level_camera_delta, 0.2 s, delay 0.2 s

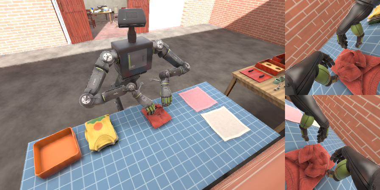R 55 736 629, 21 97 -12, 82 -24 -52, 32, tips 15 23 124, 21 70 125, 4 70 125, -12 71 122, -27 73 109. L 160 731 695, 1 97 -23, -5 23 97, 32, tips 15 -23 124, 21 -70 125, 4 -70 125, -13 -71 122, -28 -73 109. Base. Camera 1607, 0 68 74, 100 0 0

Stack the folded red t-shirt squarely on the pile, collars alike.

R508498488520498523501t500500500m500500500r500500500l500500499 L507499486530501506501t500500500i500499500 B500500500
